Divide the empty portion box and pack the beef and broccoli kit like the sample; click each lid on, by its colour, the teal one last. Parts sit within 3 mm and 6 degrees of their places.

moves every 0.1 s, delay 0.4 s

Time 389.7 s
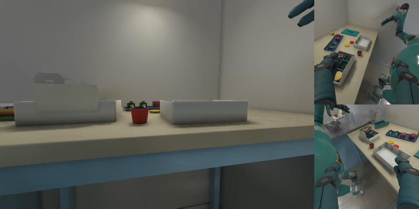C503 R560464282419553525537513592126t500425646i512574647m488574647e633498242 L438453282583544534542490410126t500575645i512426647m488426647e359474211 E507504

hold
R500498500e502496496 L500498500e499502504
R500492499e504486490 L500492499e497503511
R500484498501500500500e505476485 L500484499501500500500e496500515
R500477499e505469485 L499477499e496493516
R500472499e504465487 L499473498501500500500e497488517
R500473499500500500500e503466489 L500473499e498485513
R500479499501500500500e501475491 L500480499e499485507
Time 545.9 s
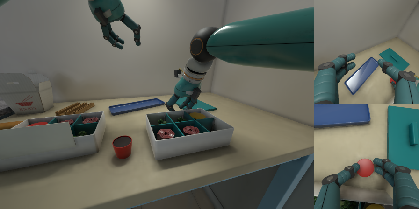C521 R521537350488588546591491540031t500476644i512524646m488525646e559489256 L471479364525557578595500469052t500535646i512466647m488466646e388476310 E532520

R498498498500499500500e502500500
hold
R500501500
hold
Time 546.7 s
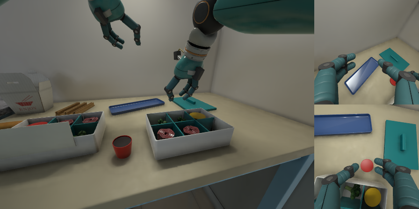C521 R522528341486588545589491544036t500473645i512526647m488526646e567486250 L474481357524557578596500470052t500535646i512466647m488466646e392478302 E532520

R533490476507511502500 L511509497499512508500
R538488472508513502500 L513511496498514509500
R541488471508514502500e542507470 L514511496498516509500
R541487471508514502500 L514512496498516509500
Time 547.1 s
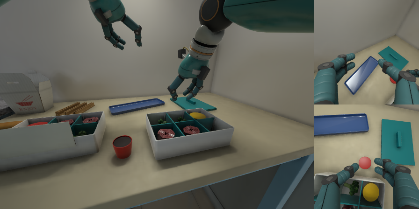C521 R525523343489586550593490536036t500473645i512526647m488526646e570486252 L473481363529559575592504462054t500536646i512465647m488465646e388476310 E532520

R541487470508514502500 L514512496498516509500
R541488471508515503500 L514512496498516509500
R542488471508515502500e528505465 L514511496499516510500
R541488471508514502500e527502464 L514511497499516510500
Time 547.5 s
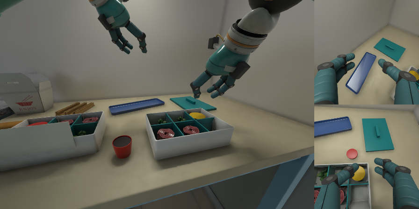C521 R542518331499579562598489516036t500473645i512526647m488526646e588490239 L478485362536565566580514442054t500536646i512465647m488464646e389476311 E532520

R541487471509514502500e524502463 L514512497498516509500
R541488471508515502500e521504463 L514513496498516509500
R541487471508514502500e518502463 L514511496498516510500
R539488473508513502500e516501464 L514511496498516510500
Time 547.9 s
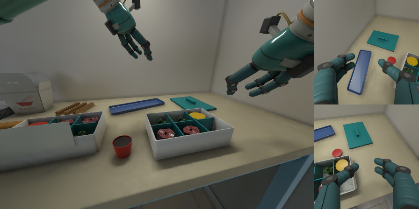C521 R560512318511570570599492493036t500473645i512526647m488526646e600492224 L485490360541572555562523425054t500536646i512465647m488464646e393477313 E532520

R536490475507513502500e513500467 L514511496498516509500
R527492481505510501500e508499475 L514512496498516509500
R518494488504506501500e505499483 L514511497499515509500
R509498494502503500500 L514512497499515510500
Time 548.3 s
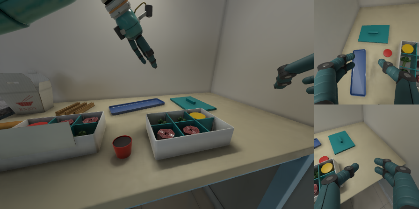C521 R577506305524562575596497472036t500473645i512526647m488526646e609494208 L491496358542580543538527412054t500536646i512465647m488464646e399478317 E532520

L515513497498516510500
L515511497498516509500
L515512496498516509500
L514512496498516510500
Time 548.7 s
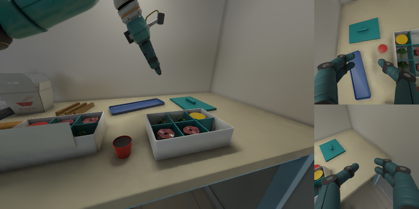C521 R586504299531557576592500462036t500473645i512526647m488526646e611494199 L497502356539587531513528405054t500536646i512465647m488464646e407479320 E532520

L515512496498516510500
L515511496499516509500
L515511496499516509500
L515512496498515510500
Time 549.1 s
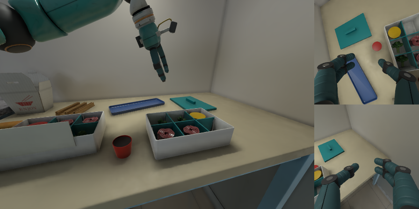C521 R590506293531557576593500463036t500473645i512526647m488526646e616496194 L506509347532593519487525404054t500536646i512465647m488464646e421482315 E532520

L515512496498515510500
L515512497499516509500
L515512496499516509500
L515513496498516509500
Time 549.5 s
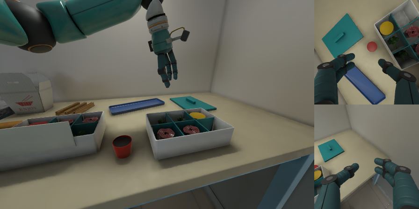C521 R590506293531557576593500463036t500473645i512526647m488526646e616496194 L512514345522597510461518410054t500536646i512465647m488464646e433481317 E532520

L515515496498515509500
L514523496499514508500
L512529497499512507500
L507529498499507505500
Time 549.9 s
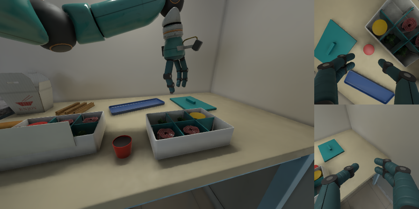C521 R590506293531557576593500463036t500473645i512526647m488526646e616496194 L519520343511599503439509421054t500536646i512465647m488464646e445481318 E532520

L503522499500503502500
L501512500
hold
hold
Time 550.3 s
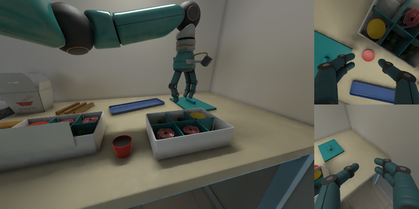C521 R590506293531557576593500463036t500473645i512526647m488526646e616496194 L523531342500600500426500433054t500536646i512465647m488464646e454484316 E532520

hold
hold
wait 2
L500499500
hold
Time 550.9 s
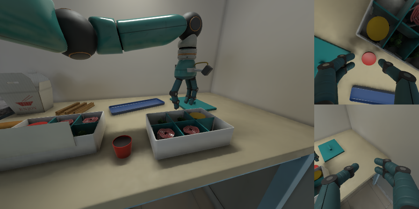C521 R590506293531557576593500463036t500473645i512526647m488526646e616496194 L523534342500600500426500433054t500536646i512465647m488464646e455485316 E532520

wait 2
L495507501
L490514503
L489520503
L492521502
L496519501
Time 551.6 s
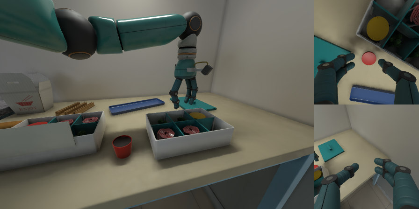C521 R590506293531557576593500463036t500473645i512526647m488526646e616496194 L523534342500600500426500433054t500536646i512465647m488464646e454486316 E532520

L499515501
L500509500
hold
hold
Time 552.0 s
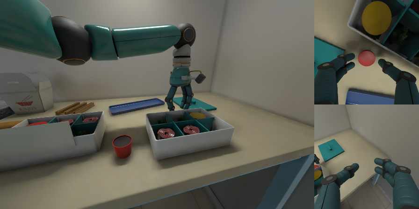C521 R590506293531557576593500463036t500473645i512526647m488526646e617496194 L519542343500600500426500433054t500536646i512465647m488464646e450490315 E532520

L500501500
L500502501
hold
hold
hold
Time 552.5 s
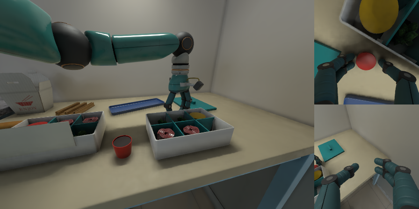C521 R590506293531557576593500463036t500473645i512526647m488526646e616496194 L519545343500600500426500433054t500536646i512465647m488464646e450491315 E532520

hold
Lt500495500i500505500m500505500
hold
Lt500495500i500505500
Lt500495500i500505500m500505500
Lt500495500i500505500
Lt500495500m500504500
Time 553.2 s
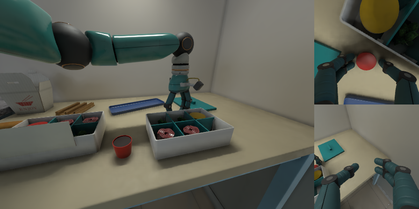C521 R590506293531557576593500463036t500473645i512526647m488526646e616496194 L519545343500600500426500433052t500535646i512466647m488466646e451491315 E532520

Lt500498500i500501500m500501500
Lt500495499i500502500m500502500
Li500502499
Lt500494498i500503499m500503499
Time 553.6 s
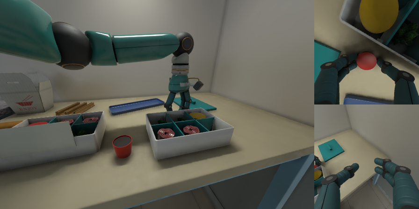C521 R590506293531557576593500463036t500473645i512526647m488526646e616496194 L519545343500600500426500433044t500532646i512472647m488471646e451491315 E532520

Lt500494499m500504499
Lt500495499
hold
L500500500
L500496500
L500487500
L500476500
L498468500e498481503
L497461498
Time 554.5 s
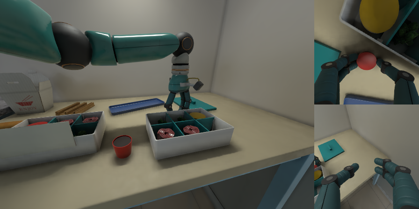C521 R590506294531557576593500463036t500473645i512526647m488526646e616496194 L519545343500600500426500433042t500531645i512472646m488471646e450491315 E532520

L490464491500502500500
L478474479500504500500
L468486470500505500500e461489503
L463495465499506501500e456489501
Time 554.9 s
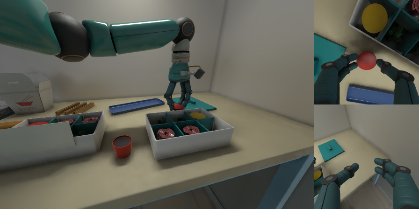C521 R590506293531557576593500463036t500473645i512526647m488526646e616496194 L518531343500600500426501433042t500531645i512472646m488471646e450484316 E532520

L461501462499507501500e456495498
L461503461499507500500
L461502462499507500500
L461502462499507500500
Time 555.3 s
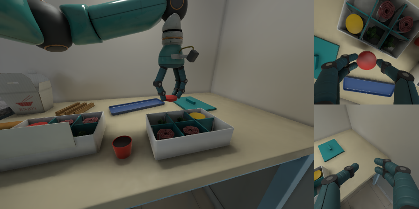C521 R586504299532557576592500462036t500473645i512526647m488526646e611493199 L503521338500600501420501440042t500531645i512472646m488471646e431477325 E532520

L462504463499507501500
L465505465499506501500
L472508472499505500500
L481511481499504500500
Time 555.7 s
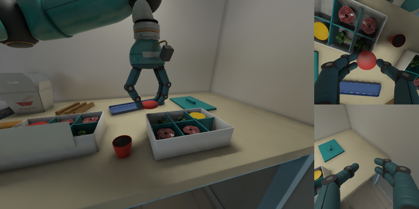C521 R590506293531557576593500463036t500473645i512526647m488526646e616496194 L491524315501600501415501447042t500531645i512472646m488471646e417479314 E532520

L491509490
L497504497
hold
hold
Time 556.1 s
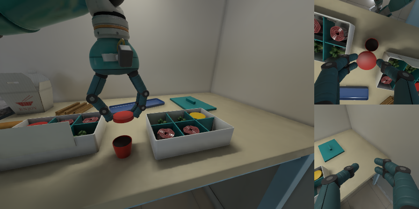C521 R590506293531557576593500463036t500473645i512526647m488526646e616496194 L479528303500600501411501454042t500531645i512472646m488471646e405477310 E532520

hold
L503502495
L505505490501500500500
L506509488
L506512489
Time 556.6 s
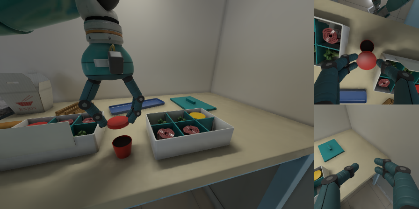C521 R590506293531557576593500463036t500473645i512526647m488526646e616496194 L478529302500600500411500454042t500531645i512472646m488471646e404477309 E532520

L504513491
L503511494501500500500
L501506497
L501502499
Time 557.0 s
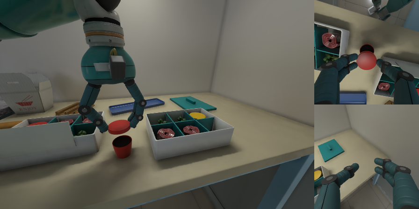C521 R590506293531557576593500463036t500473645i512526647m488526646e616496194 L480531298500600501411500454042t500531645i512472646m488471646e407481311 E532520

hold
hold
L500502500
L500504500
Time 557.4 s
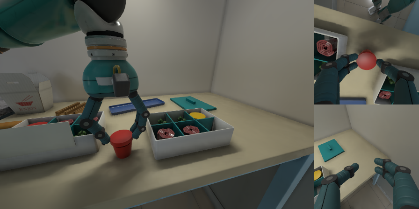C521 R590506293531557576593500463036t500473645i512526647m488526646e616496194 L481535296500600502411501454042t500531645i512472646m488471646e409483311 E532520

L500505500
L500504500
L500503500
Lt500497500m500503500
Lt500499500i500501500m500501500
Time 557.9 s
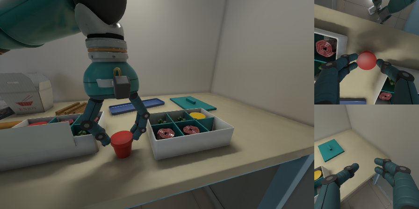C521 R590506293531557576593500463036t500473645i512526647m488526646e616496194 L481536296500600502411501455042t500531645i512472646m488471646e409484311 E532520

Lt500501500i500499500m500499500
Lt500502500i500498500m500498500
Lt500503500i500497500m500497500
hold
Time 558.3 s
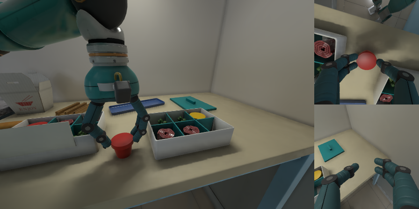C521 R590506293531557576593500463036t500473645i512526647m488526646e616496194 L481537296500600502411501455045t500533646i512471647m488470647e409484311 E532520

Lt500501500i500497500m500498500
Lm500498500
L500499500i500498500
L500494500
L499489500t500496500i500504500m500504500
L499491500499500500500t500488500i500512500m500512500
L498497500498500500500t500488500i500512500m500512500
Lt500488500i500512500m500512500
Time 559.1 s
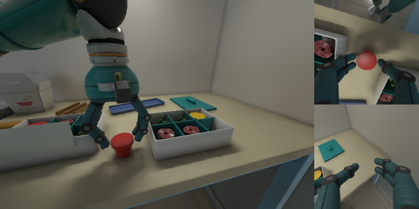C521 R590506293531557576593500463036t500473645i512526647m488526646e616496194 L481537296500600502411501455050t500535646i512467646m488467647e409484311 E532520

Lt500498500i500501500m500501500
Lt500495499i500503499m500504499
Lt500495500i500505500m500505500
Li500505500m500505500
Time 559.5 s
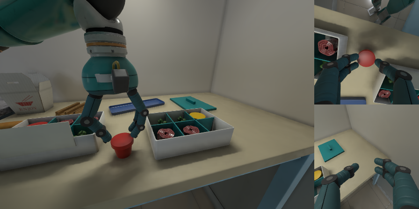C521 R590506293531557576593500463036t500473645i512526647m488526646e616496194 L480534296500600500411500454029t500524646i512478647m488477647e408482311 E532520

Lt500497500i500504500m500504500
Lt500497499
Lt500499500
Lt500497499i500502499m500502499
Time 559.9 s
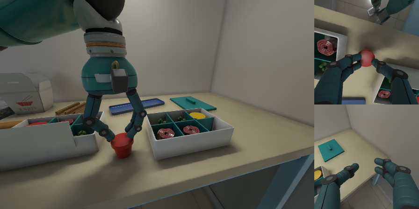C521 R590506293531557576593500463036t500473645i512526647m488526646e616496194 L480534296500600500411500454018t500518645i512483646m488483646e408482311 E532520

Lt500496499i500503499m500502499
Lt500501501i500500501m500500501
Lt500502501i500499501m500499501
hold
hold
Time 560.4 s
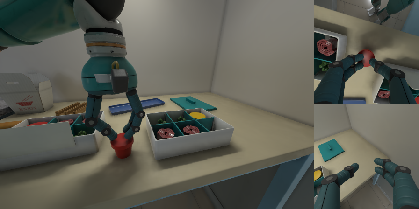C521 R590506293531557576593500463036t500473645i512526647m488526646e616496194 L480534296500600500411500454008t500513644i512487646m488487646e408482311 E532520

L500502500
L500505500
L500507500
L500508500
L500510500
L500512500
